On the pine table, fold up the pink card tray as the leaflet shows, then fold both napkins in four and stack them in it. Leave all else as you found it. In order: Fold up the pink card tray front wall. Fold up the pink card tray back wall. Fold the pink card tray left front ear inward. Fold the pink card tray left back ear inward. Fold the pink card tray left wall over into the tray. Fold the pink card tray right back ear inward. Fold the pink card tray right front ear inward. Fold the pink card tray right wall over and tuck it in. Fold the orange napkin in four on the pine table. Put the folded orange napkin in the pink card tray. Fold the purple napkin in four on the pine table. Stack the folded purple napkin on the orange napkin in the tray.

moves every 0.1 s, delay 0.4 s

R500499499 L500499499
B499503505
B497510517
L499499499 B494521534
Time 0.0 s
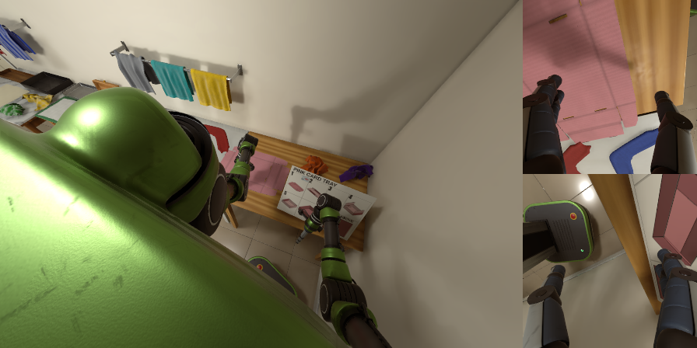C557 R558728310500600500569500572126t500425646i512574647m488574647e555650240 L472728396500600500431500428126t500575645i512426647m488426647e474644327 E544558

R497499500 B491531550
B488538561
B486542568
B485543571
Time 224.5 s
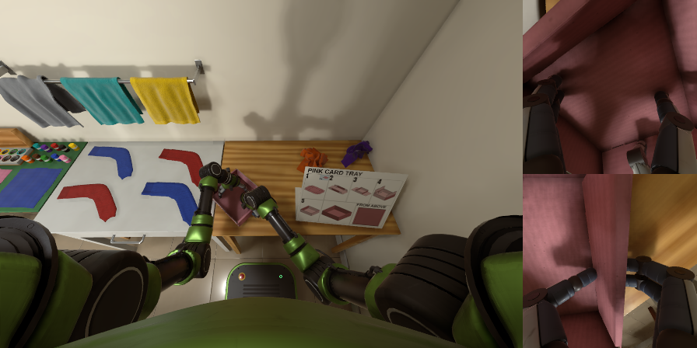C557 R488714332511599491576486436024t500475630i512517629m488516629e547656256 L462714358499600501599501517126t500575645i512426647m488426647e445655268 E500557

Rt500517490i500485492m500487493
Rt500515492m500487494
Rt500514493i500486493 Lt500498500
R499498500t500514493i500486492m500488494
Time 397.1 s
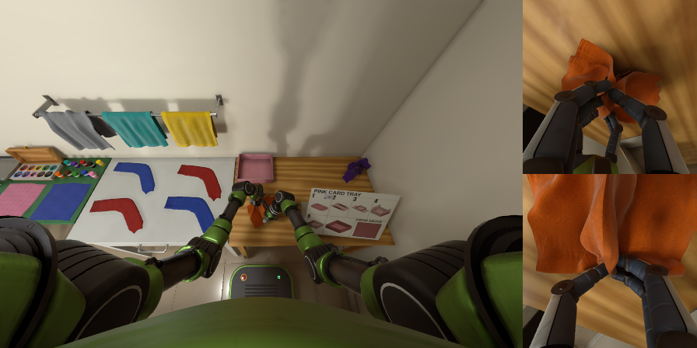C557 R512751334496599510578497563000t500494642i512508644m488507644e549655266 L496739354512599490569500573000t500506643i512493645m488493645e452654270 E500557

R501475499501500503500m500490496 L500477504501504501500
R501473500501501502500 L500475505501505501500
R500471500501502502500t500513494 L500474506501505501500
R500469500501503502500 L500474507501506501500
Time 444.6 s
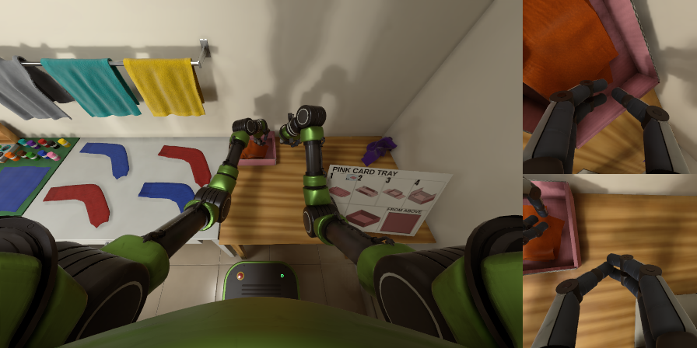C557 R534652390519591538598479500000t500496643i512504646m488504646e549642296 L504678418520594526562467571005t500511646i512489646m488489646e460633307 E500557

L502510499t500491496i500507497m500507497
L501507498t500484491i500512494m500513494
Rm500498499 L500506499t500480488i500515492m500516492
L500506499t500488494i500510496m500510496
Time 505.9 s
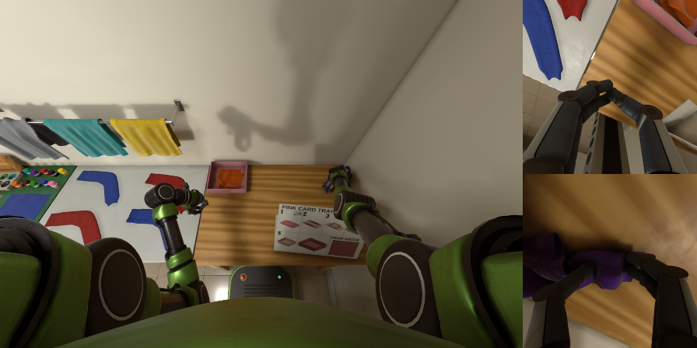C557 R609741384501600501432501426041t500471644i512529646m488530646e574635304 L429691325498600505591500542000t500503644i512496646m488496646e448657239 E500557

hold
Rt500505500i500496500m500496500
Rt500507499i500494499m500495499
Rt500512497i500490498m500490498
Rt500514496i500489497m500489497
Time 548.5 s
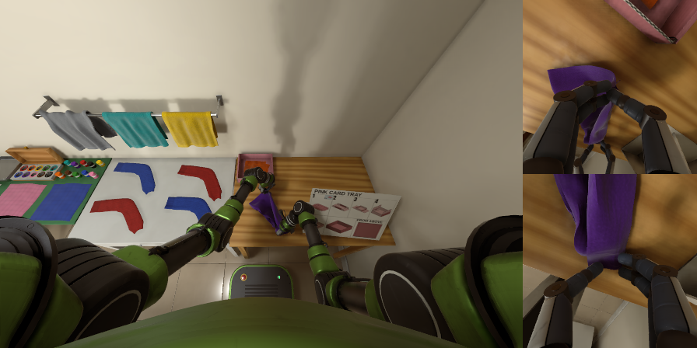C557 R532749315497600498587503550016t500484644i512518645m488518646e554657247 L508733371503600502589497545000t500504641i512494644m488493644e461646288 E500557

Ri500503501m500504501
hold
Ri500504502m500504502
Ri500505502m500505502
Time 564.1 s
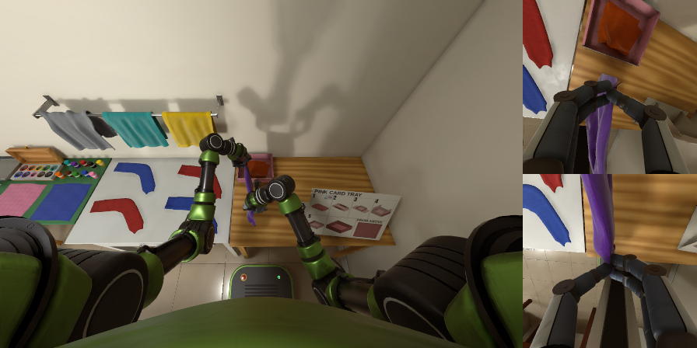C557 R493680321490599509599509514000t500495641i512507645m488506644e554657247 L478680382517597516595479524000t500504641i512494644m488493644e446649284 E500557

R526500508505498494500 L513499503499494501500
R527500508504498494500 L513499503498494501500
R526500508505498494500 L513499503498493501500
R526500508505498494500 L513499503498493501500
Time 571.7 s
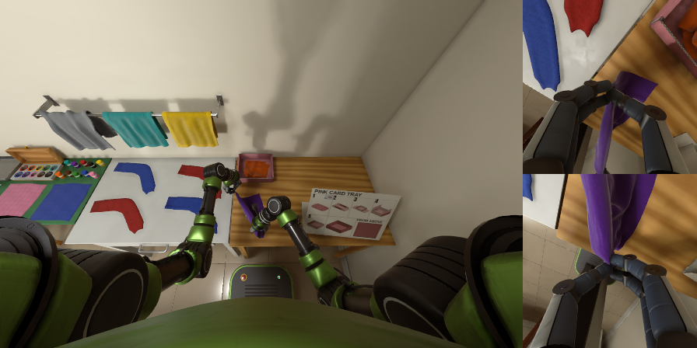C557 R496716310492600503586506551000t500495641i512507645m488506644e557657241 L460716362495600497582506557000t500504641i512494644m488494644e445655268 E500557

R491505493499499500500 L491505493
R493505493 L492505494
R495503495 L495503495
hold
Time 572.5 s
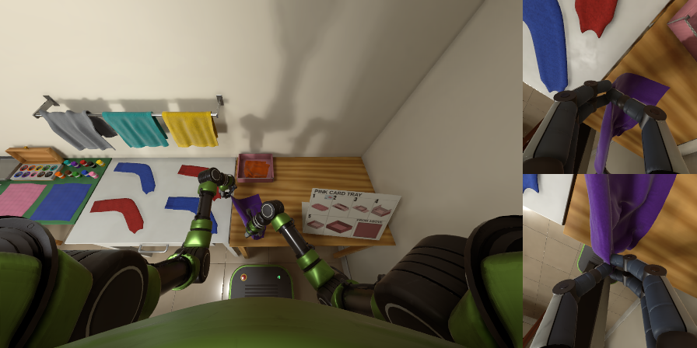C557 R491720306492600501585507553000t500495641i512507645m488506644e557657242 L454720359494600496582507557000t500504641i512494644m488494644e444655265 E500557

hold
hold
R501500500
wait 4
R499496499499501501500 L501496501501501499500
R497492499 L502493502502502498500
R496489500499502501500 L502489504502503498500
R495487500499503501500 L502487505503504498500
R494486501499504502500 L502485506503505497500
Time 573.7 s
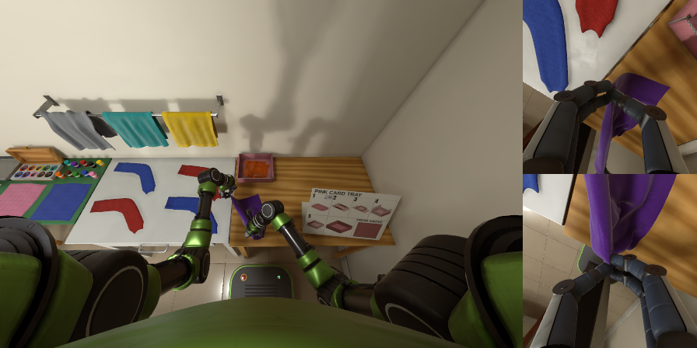C557 R491720306491600501585507552000t500495641i512507645m488506644e557657242 L454720358494600496582507557000t500504641i512494644m488494644e444655264 E500557

R494485501499504502500 L502484506503505497500
R493483502499504502500 L502483507503506496500
R492482502498504502500 L503482507503506496500
R491481502498505503500 L503481508504506496500
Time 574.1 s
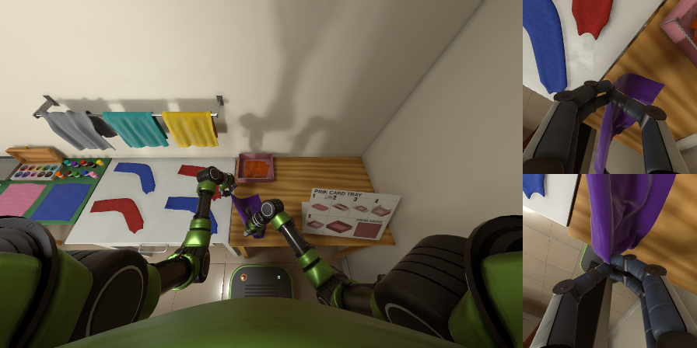C557 R489716306490600500586509550000t500495641i512507645m488506644e557657243 L455716360497600499584503554000t500504641i512494644m488494644e444655265 E500557

R491481502498505503500 L504480508504506496500
R491481502498505503500 L504480508504507496500
R491480502498505503500 L504479508504507495500
R490479503498505503500 L504479509504507495500
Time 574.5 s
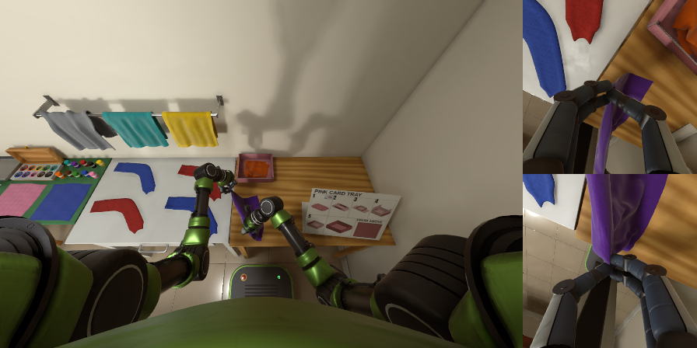C557 R487711307488599498588512546000t500495641i512507645m488506644e556657244 L456711363501600503588498548000t500504641i512494644m488494644e444655266 E500557

R490479503498506503500 L504479509505507495500
R489479504498507503500 L505479510504508496500
R489479504498508504500 L505479509503508496500
R488480504498508504500 L505479509503509496500
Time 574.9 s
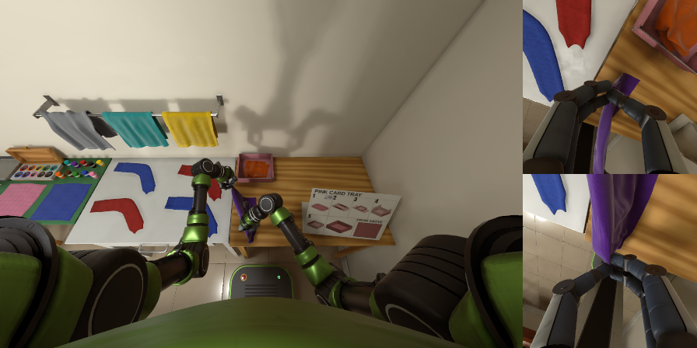C557 R483705308484599497590516540000t500495641i512507645m488506644e556657245 L457705366506600507591491541000t500504641i512494644m488494644e443654269 E500557

R488480504498509505500 L505480509502509496500
R488480504499509505500 L506480510502509497500
R489481504499509505500 L506481509502509497500
R489481505499508504500 L506481509502508497500
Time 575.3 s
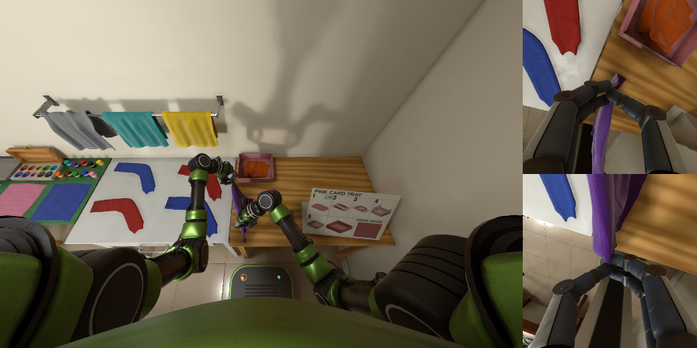C557 R480698310480598496593520532000t500495641i512507645m488506644e555657246 L459698369512599510593486533000t500504641i512494644m488494644e442654272 E500557

R489482505498508504500 L505481508502508497500
R489482505498508504500 L505482508502508497500
R489483505498508504500 L505482508502508497500
R489484505499507504500 L505484507502507497500
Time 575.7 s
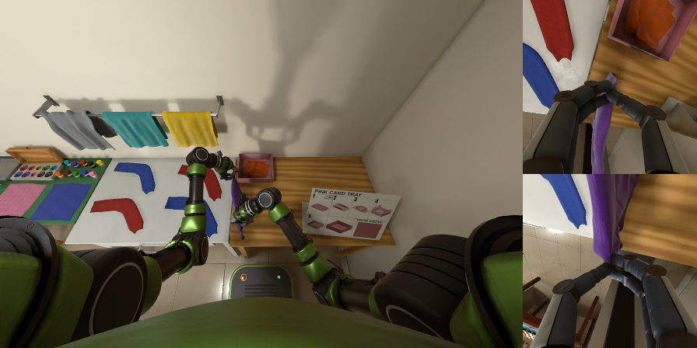C557 R476692312475597497594525523000t500495641i512507645m488506644e554657247 L461692373516598511596482523000t500504641i512494644m488494644e442652277 E500557

R490485504499507504500 L505485507502507497500
R490486504499506504500 L505486506502506497500
R491487503499506503500 L505487506502506497500
R492489503499505503500 L505488505501505498500
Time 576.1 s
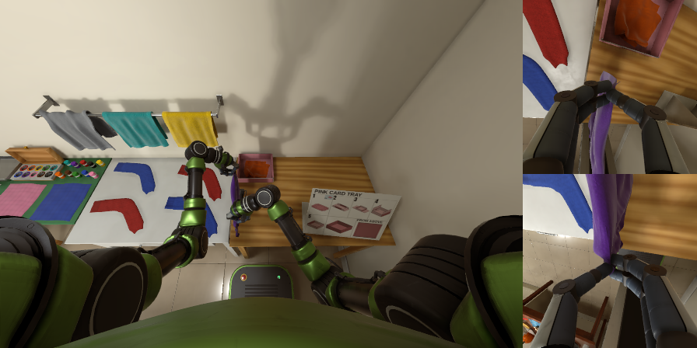C557 R473687313471596497595529515000t500495641i512507645m488506644e554657248 L462688375520597511596478515000t500503641i512494644m488494644e441651280 E500557

R494491503499505502500 L504490504501505498500
R496493502 L503493503t500489495
hold
R499498499
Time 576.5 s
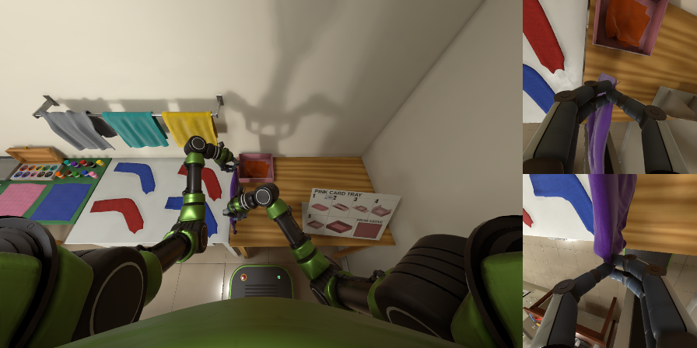C557 R469683315467594498594533508000t500495641i512507645m488506644e553657249 L464683378524596512596475508000t500503641i512494644m488494644e441649285 E500557

Lm500512495
Li500511495
Lt500489494
hold
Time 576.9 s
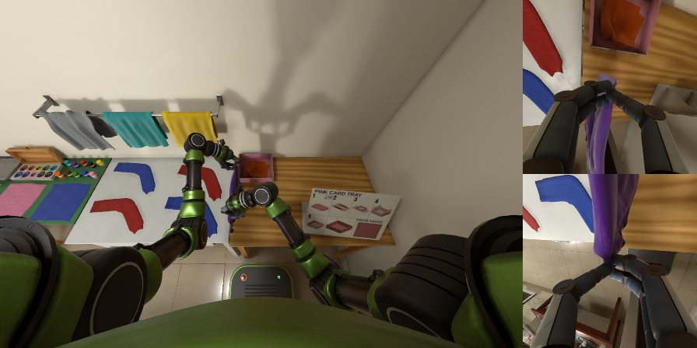C557 R468681316466594498594534505000t500495641i512507645m488506644e552657250 L464681379526596512596474505000t500503641i512494644m488493645e441648286 E500557

R501499499
Re499504502 L501498499t500488494e500503501
Re498509503 Le500508502
Re497514504 Le500513504
R500498499e496519506 Le500517505
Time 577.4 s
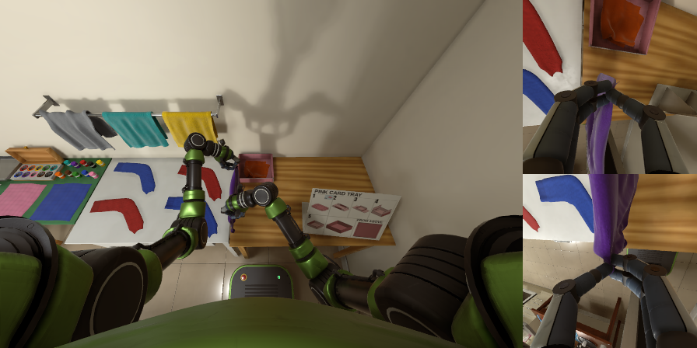C557 R468681316466594498594534505000t500495641i512507645m488506644e552657250 L464681379526596512596474505000t500503641i512494644m488494645e441648286 E500557

Re495522507 Le500520506
Re494524508 Li500512495e499521507
Re494525509 Le499522507
R501500499e494524509 L500499499m500513494e499521508
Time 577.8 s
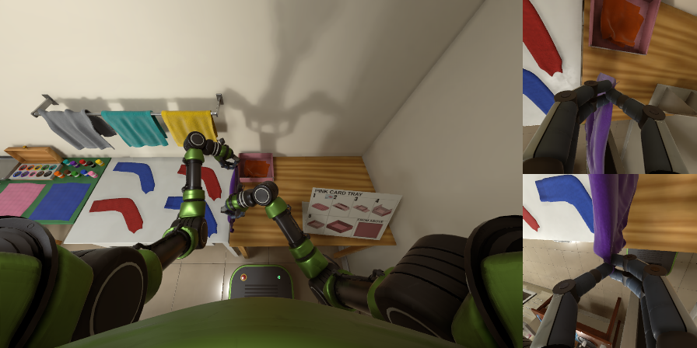C557 R468678316466594498594534505000t500495641i512507645m488506644e552658250 L465678379526596512596474505000t500503641i512494645m488493645e441648287 E500557

Re494522509 Le499520507
Re495519508 Le499517506
hold
Re497509504 Le500508504
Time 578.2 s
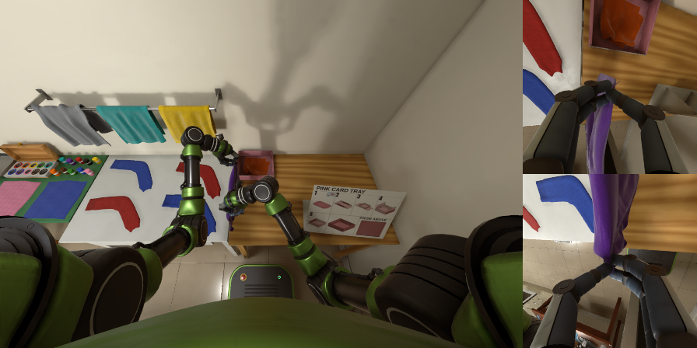C557 R468671316466594498594534505000t500495641i512507645m488506644e550658253 L465671379526596512596474505000t500503641i512494645m488494645e441648289 E500557

hold
R500500499
hold
hold
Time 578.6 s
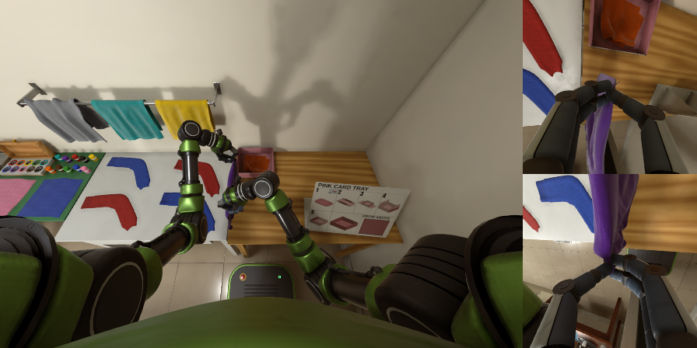C557 R468665316466594498594534505000t500495641i512507645m488506644e549657254 L464665378526596512596474505000t500503642i512494645m488494645e440646290 E500557

hold
hold
R504501499 L504502499
R506503499500500499500 L508503499501500501500
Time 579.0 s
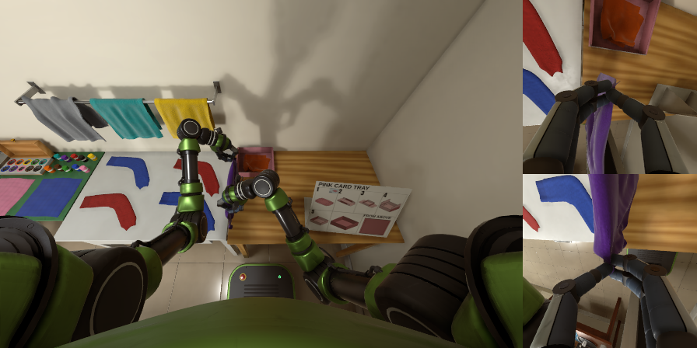C557 R468664316466594498594534505000t500495641i512507645m488506644e548657255 L464664379526596512596474505000t500503642i512494645m488494645e440646291 E500557

R509505499500501497500 L511505499
R511506499500501496500 L512506499
R512507499501501496500 L513507499501501501500
R512508499501501496500 L514508500
R513508499501501496500 L515508500501501501500
R513509499500501495500 L515509500
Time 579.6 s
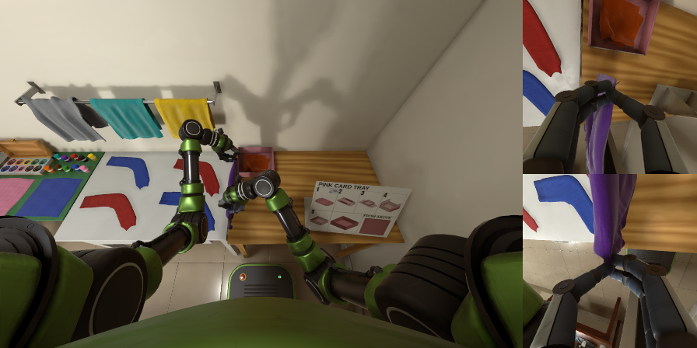C557 R469665316468595498594532504000t500495641i512507645m488506644e549657254 L467665379525596512597474505000t500503642i512494645m488494645e442646290 E500557

R514510499500500495500 L516510499501500501500
R514511499500500495500 L516511499501500501500
R515512499500500496500 L516512499501500501500
R515513499500500496500 L516513499501500501500
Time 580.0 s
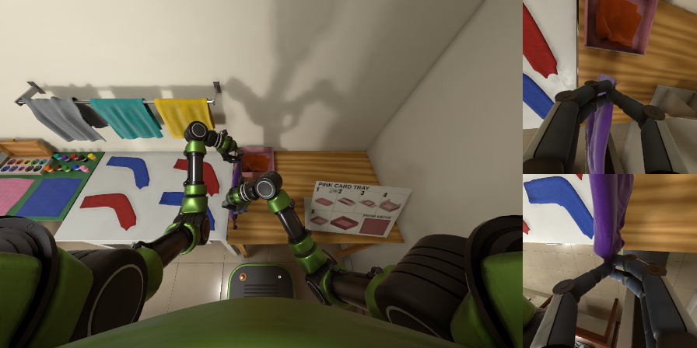C557 R473667316472596499596528503000t500495641i512507645m488506644e550657253 L471668379524596513597475504000t500503642i512494645m488494645e443646289 E500557

R515514499500500496500 L516514499502500501500
R515515499500500495500 L516515499502500502500
R516516499501500495500 L516516499
R516517499501500495500 L516516499
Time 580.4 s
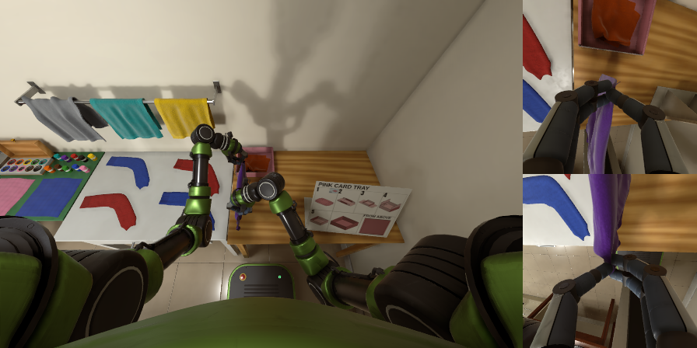C557 R478671316477597499597523503000t500495641i512507645m488506644e551657251 L476671379523596513597476503000t500503642i512494645m488494645e445647288 E500557

R517518498501500495500 L516517499501499501500
R517518498500500495500 L517518498502499501500
R517518498500500495500 L517518498
R517518499500500495500 L518518498502500501500
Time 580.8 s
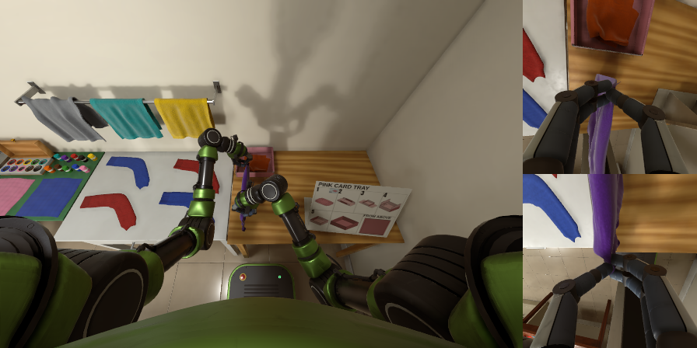C557 R483676316482598499598518503000t500495641i512507645m488506644e553657249 L480676379522597515597478503000t500503642i512494645m488494645e447648287 E500557

R517519499500500495500 L518518499502500501500
R517519499500500495500 L518518499
R517519499501500494500 L518519499502500500500
R518519499501500494500 L518519499502500500500
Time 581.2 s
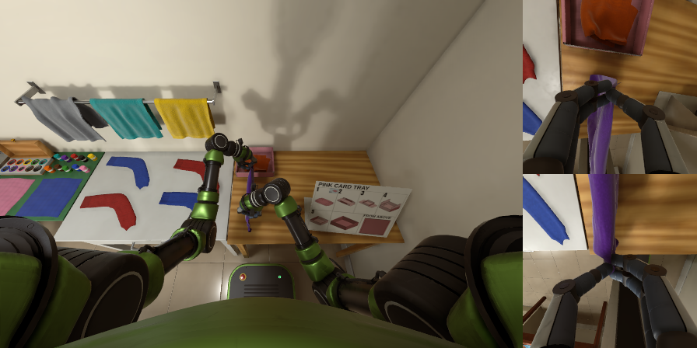C557 R488682316487599499599513503000t500495641i512507645m488506644e555657246 L486682379521597516598479503000t500503642i512494645m488494645e449649285 E500557

R518519499501500494500 L518519499502500500500
R518519498500500494500 L519519499502499500500
R518520498500500494500 L519520499502499500500
R518520499500500494500 L519520498503499500500
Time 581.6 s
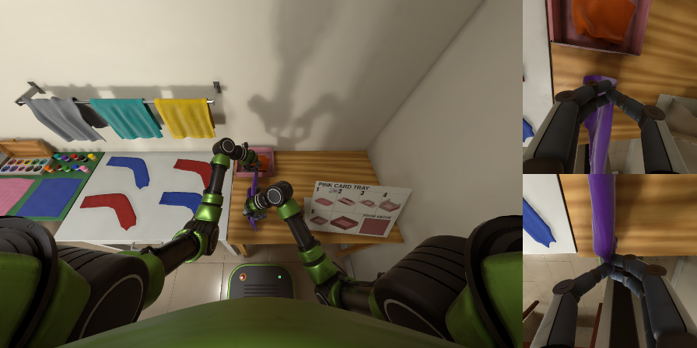C557 R493687316492600499600508503000t500495641i512507645m488506644e556657244 L491687379520596518598479503000t500503642i512494645m488494645e450649284 E500557

R518520499500500495500 L518520499
R518519499501500495500 L518519499
R518519498501500495500 L519519499502500499500
R518519498501500495500 L519518499503500499500
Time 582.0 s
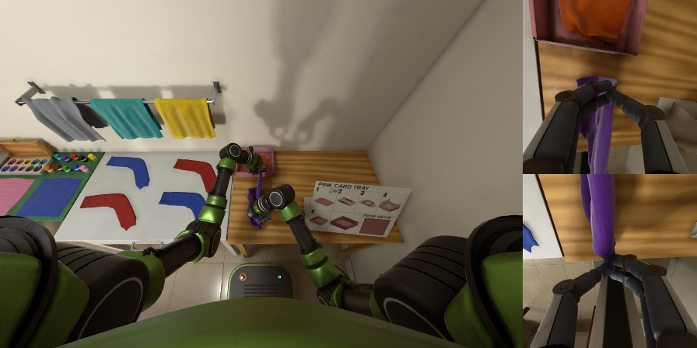C557 R499695316499600500600501504000t500495641i512507645m488506644e557657241 L497695379520596520598479503000t500503642i512494645m488494645e452649283 E500557

R518519499500500495500 L519519498503500499500
R518520499500500495500 L518519498503499499500
R518519499500500495500 L518519499503499498500
R518519498500500495500 L518519499
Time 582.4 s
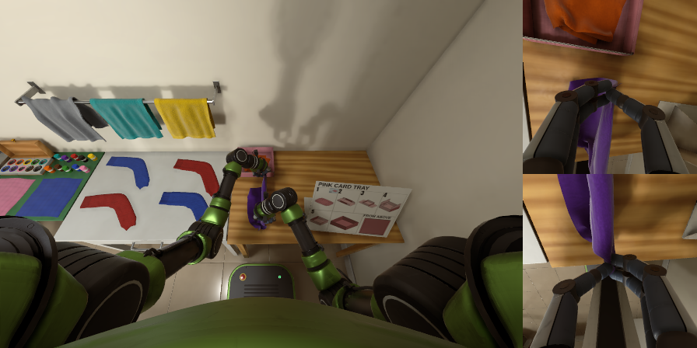C557 R505701316505600500600495503000t500495641i512507645m488506644e558657239 L503701379520596522598479503000t500503641i512494645m488494645e454649283 E500557

R518518499500500495500 L518518499502500499500
R518518499501500495500 L518518499502500499500
R517517499501500496500 L518517499503500499500
R517518498501500496500 L518517499503499499500
